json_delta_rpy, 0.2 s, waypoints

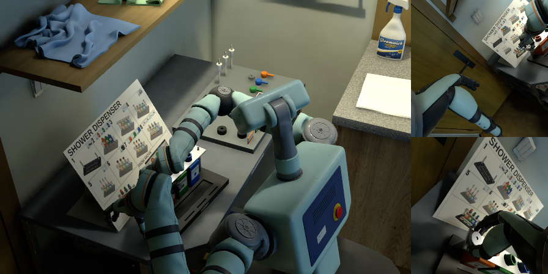R 473 102 125, 0 -1 -100, 96 -27 0, 29, tips 13 19 104, 20 60 105, 6 61 105. L 302 384 315, 0 0 -100, -100 0 0, 81, tips 13 10 103, 18 -89 104, 3 -90 105. Base. Camera -395 1083 1329, 44 -65 -61, -84 -55 -2

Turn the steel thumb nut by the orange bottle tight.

{"right": {"position": {"x": -0.2, "y": -1.7, "z": -0.9}, "rotation": {"roll": 0.5, "pitch": 0.3, "yaw": 47.1}, "thumb": {"thumb_x": -0.4, "thumb_y": 0.2, "thumb_z": 0.0}, "index": {"index_x": 0.0, "index_y": 0.1, "index_z": 0.0}, "middle": {"middle_x": -0.1, "middle_y": -0.5, "middle_z": -0.1}}, "left": {"position": {"x": 0.1, "y": -1.1, "z": 0.0}, "rotation": {"roll": 0.1, "pitch": 0.0, "yaw": 0.0}}}
